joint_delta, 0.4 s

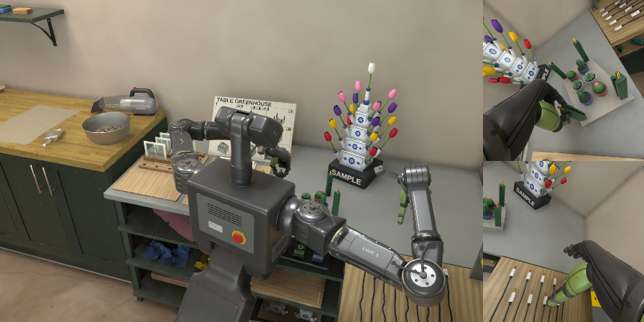R joints 91 105 -62 126 -88 79 -156, 332 -419 254, 0 0 -100, 100 0 0, 96, tips 15 -12 123, 21 106 124, 4 106 125, -13 107 122, -28 104 102. L joints 90 49 -87 115 83 -55 12, 451 86 145, 2 -2 -100, -56 83 -2, 6, tips 16 -32 124, 16 -61 125, 7 -45 63, -10 -42 56, -22 -42 51. Torso joints 366. Base. Camera -782 -531 1065, 71 47 -53, 54 -84 -1

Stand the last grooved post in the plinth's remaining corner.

R500499500500500500500500 L489501495500489507500494t505460479i508539476m500500500r500499500l500500501 B500500500
